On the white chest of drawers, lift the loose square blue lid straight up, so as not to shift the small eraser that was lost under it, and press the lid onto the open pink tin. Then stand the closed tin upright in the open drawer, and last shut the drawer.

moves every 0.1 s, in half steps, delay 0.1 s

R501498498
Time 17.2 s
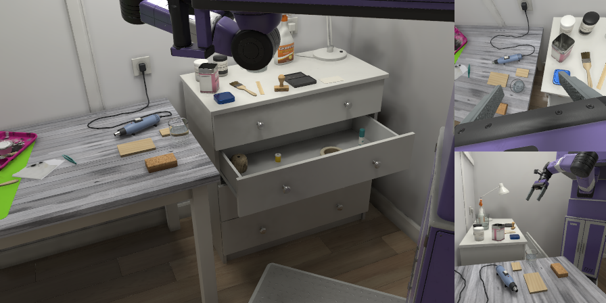C531 R478625664457582539573506568110e432576599

R504508505500502500500e500498500
R506526516500506500500e502486497
R507546529501510498500e500500500
R509564537501514498496e493532510
R511576544502518497500e493554517
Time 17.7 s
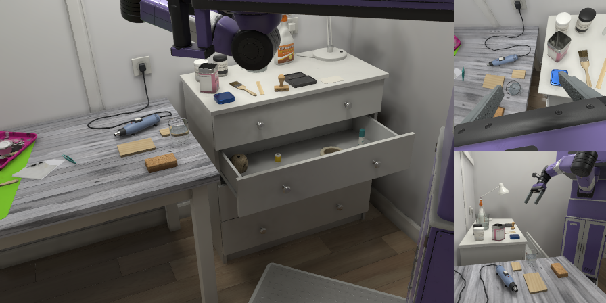C531 R479633668460582541576505564106e432575599

R513582548504520498500
R513584548504520498500
R513586548502520497496
R513584548502520497500
R515584549503518499500
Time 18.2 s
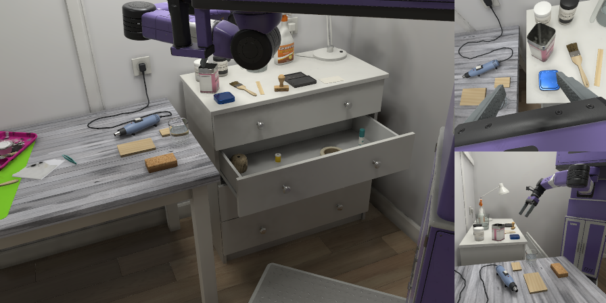C531 R482656681470582548587502550102e431591604

R515580546503518499500
R512574542502518497500
R509560533502514497500
R508542524503510499497
R505522513503506499497
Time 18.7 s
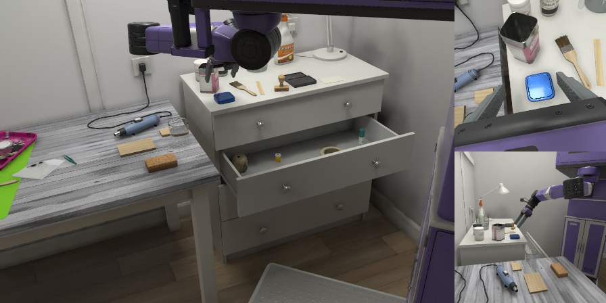C531 R485676692478582553593501537102e432605607

R504506505501502498497
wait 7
R501496498
hold
hold
R500500500
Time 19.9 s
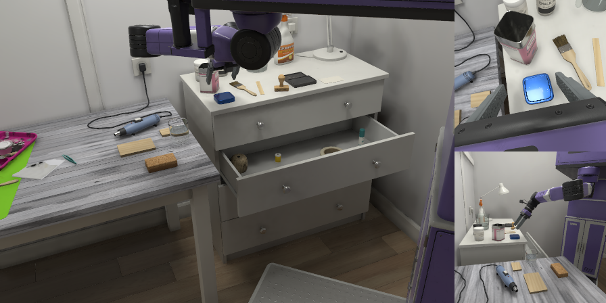C531 R486678694480582554593500536099e432608608

R502518504
R507538507
R508552510
R508558510
R504552508
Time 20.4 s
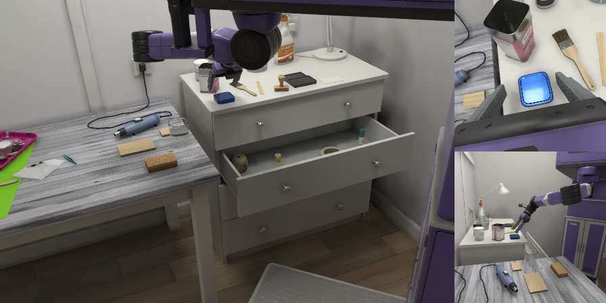C531 R487687695480582554593500536099e433613609

R504542505
R503534502
R503526499
R501514498
hold
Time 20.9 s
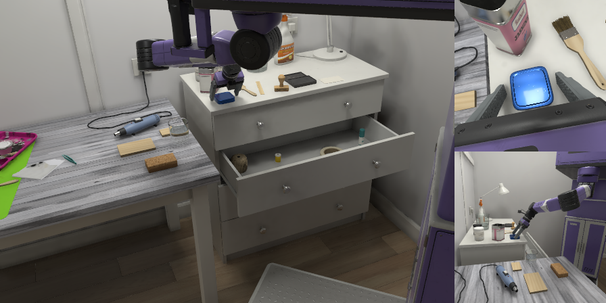C531 R488698696480582554593500536099e435621610

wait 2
R500498500500500500460
R500498500500500500460
R501498498500500500460
R501496498500500500460
R501496498500500500490
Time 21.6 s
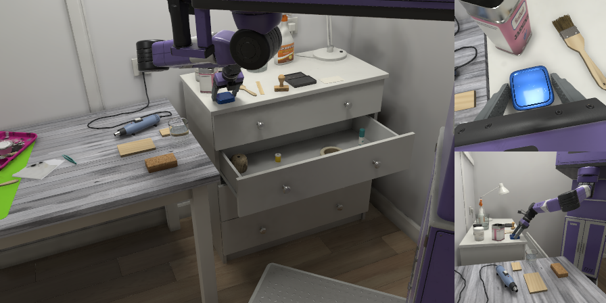C531 R488698696480582554593500536081e435621610

R500496500500500500490
R500486500500500500490
R500466500
R501448498500502500500e493460503
R501434498500506500500
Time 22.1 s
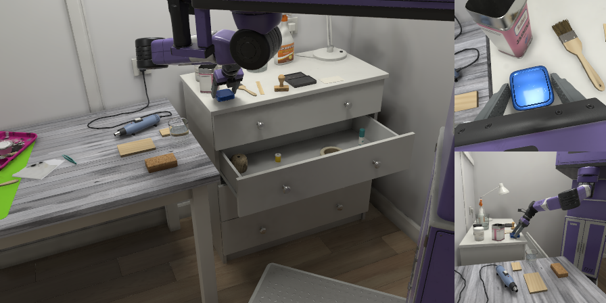C531 R488692697480582554594500535081e434617610

R503428499500516500500
R506428502500528500500
R505432503500536500500
R501434503500538500500
R495440504500538500500
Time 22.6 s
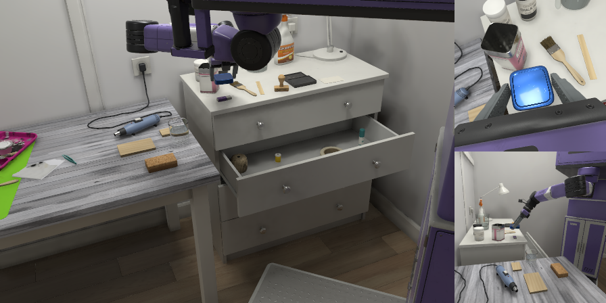C531 R488675697492582557599500514081e431603605

R490450508500536500500
R485462512498536499500
R481474514498534499500
R479484513501528498500
R483492510503522499500
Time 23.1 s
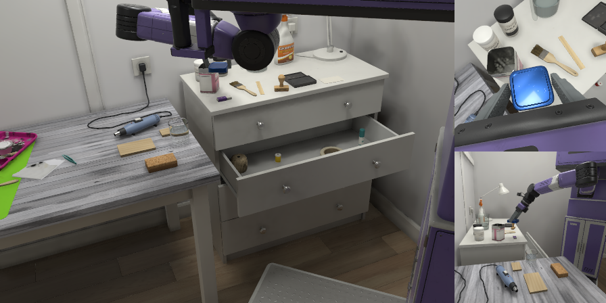C531 R484665700512582556598500479081e427589595

R488496507500512500500
R496496502500504500500
hold
hold
R493500517
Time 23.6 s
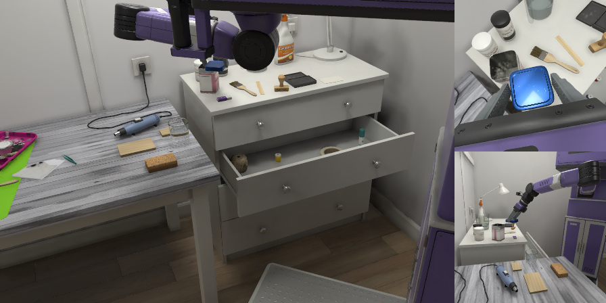C531 R482664701516581556596500473081e427589593

R485500536
R478500558e513500538
R472500570
R469502574
R471504567
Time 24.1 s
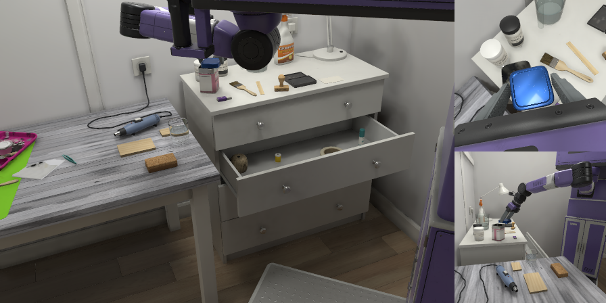C531 R476665717516582555596500473081e430591604

R480510547
R489514527
R495508511
hold
R501498498
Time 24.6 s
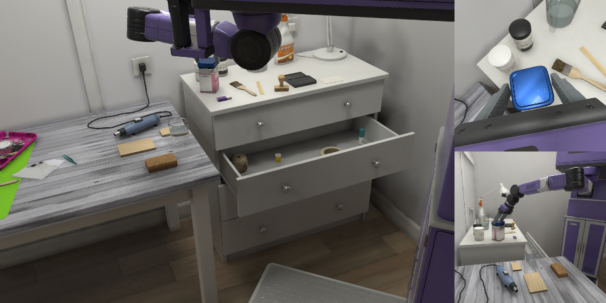C531 R473668724516582556596500473081e432595608

hold
R501498498
R501504498
R501512498
R501516498
R501516498
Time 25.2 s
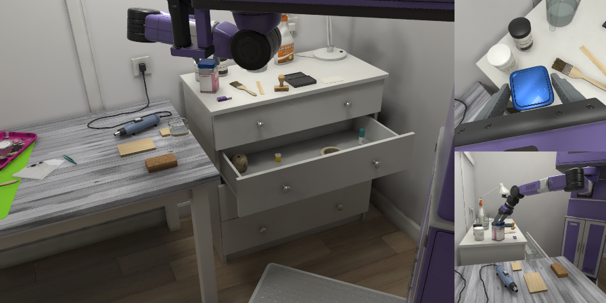C531 R473670724516582556596500473081e432596608

R500516500e502502504
R500516500e502502504
R501516498
R501518498
R501518498
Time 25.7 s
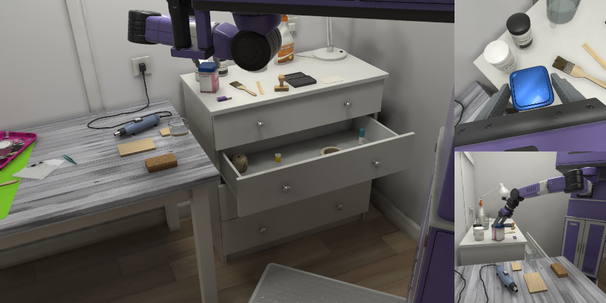C531 R473673724516581556596500473081e432597609

R501518498
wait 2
R501506498
R501492498
R502476497
R503458492
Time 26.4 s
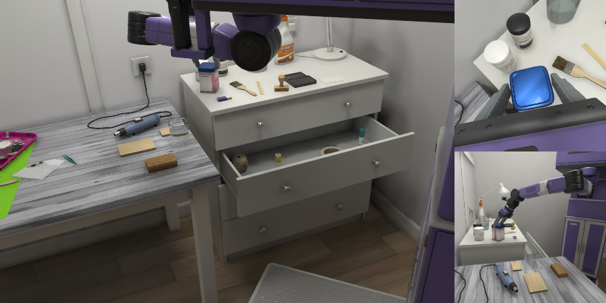C531 R473674724516581556596500473081e432598609

R502458472
R504468452e484470460
R504480452
R504490462
R503496478
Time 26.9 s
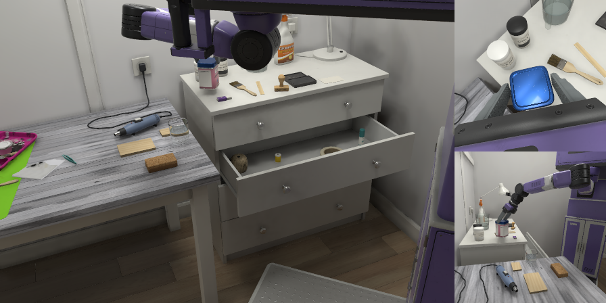C531 R473666715515581556596500473081e429591601

hold
hold
hold
R517496485500494500500
R537496467497488501500
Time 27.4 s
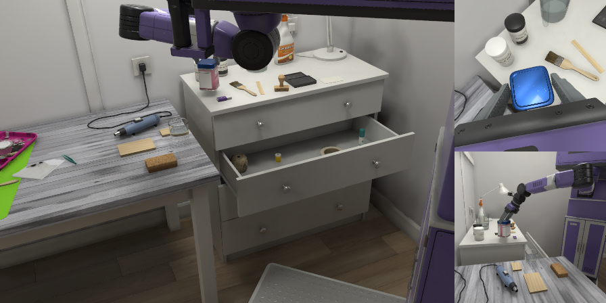C531 R475666713515582556597500475081e429590600

R556496449496484499500
R572496437493480500500e508478510
R579496430493476500500e513480521
R580496429491474499500
R580498429492474497500
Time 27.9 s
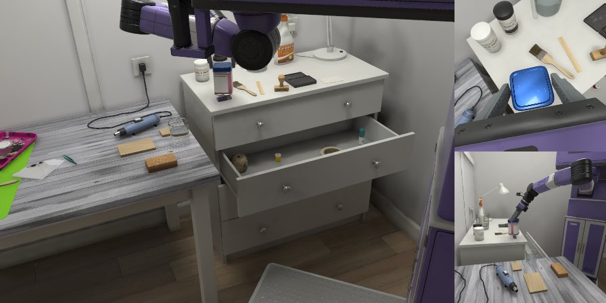C531 R493665696503585553600499495081e431586603

R583498428493474500500
R581498427493474500500
R581498427491474499500
R581508427491472499500
R580520429491472499500e570514593
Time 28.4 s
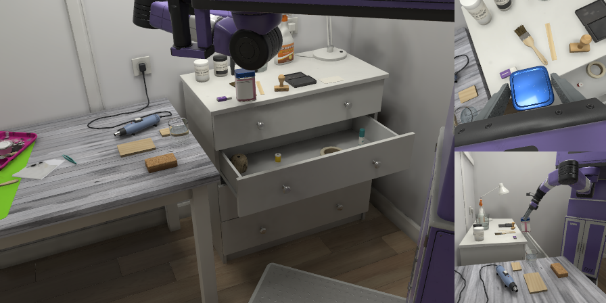C531 R514666676491588547598499520081e441587620

R574540437493474500500e576530595
R566558446494478501500e576552588
R553576461502486501500e568570570
R540590474506496502500e558580554
R525598485508500503500
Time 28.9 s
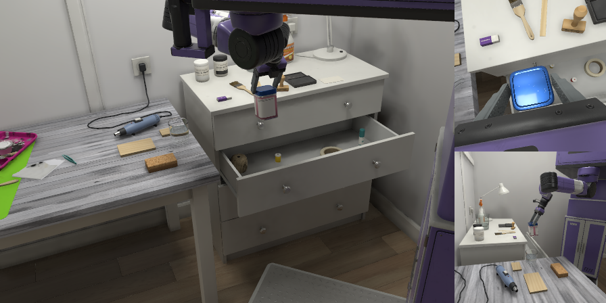C531 R529681664483588544593500536081e457597638

R515602496508500503500
R509604501508500503500
R506604502508500503500
R506602502508500503500e531570504
R508602503505502503500e533566501
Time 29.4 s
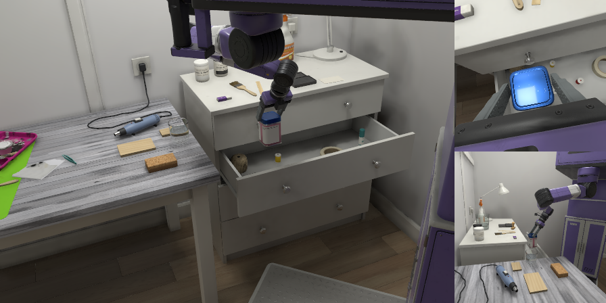C531 R533713664481583552593500536081e469624644

R505604503505500503500e532570495
R503604502504500501500e528568490
R501604498e525564485
R501600498e526560484
R501592498e525552485
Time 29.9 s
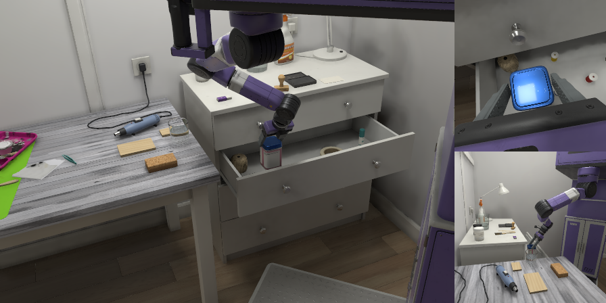C531 R533743665479581554593500536081e477642641

R499578497
R499556497500500500500
R501538498
R500528500
R499522497
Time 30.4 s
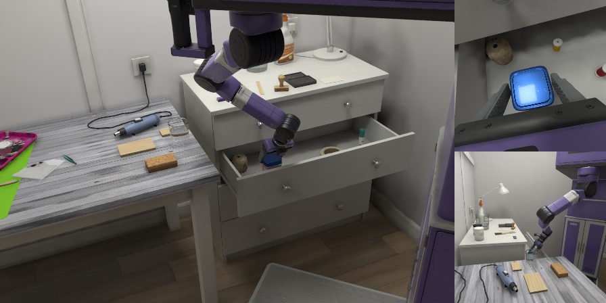C531 R533758664479581554593500536081e480650638

R499510497
hold
R500500500
hold
R500502500498500499519
hold
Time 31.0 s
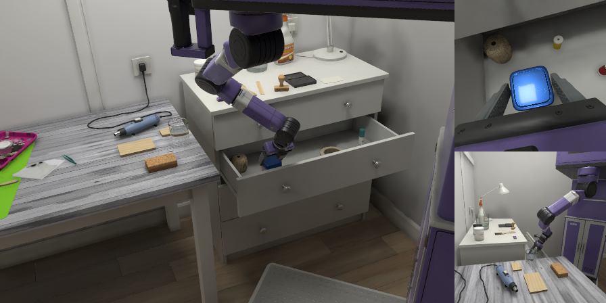C531 R533760664479581555593500535081e481652637

hold
hold
R501494498
R504478491
R509462480
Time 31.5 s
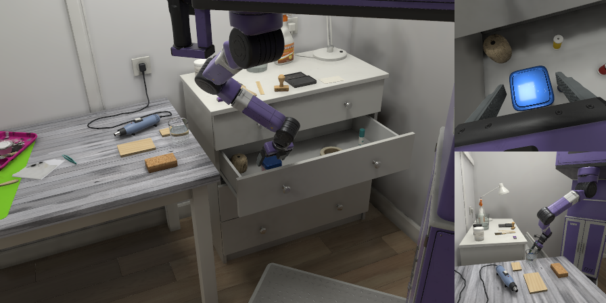C531 R534759664480582554593500535100e481651637

R515452464502500501500
R519446450503500502500
R524446436505500503500
R529452425507500504500
R532464418508500503500e543536493
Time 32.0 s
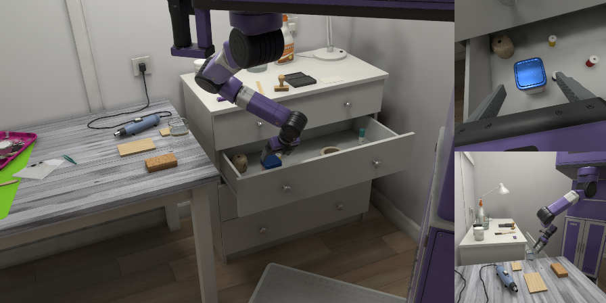C531 R538747651479580556594500535100e481651638

R534478414508500503500
R533500416508500503500
R530524424507498504500
R519550450507498504500
R507564478508500503500
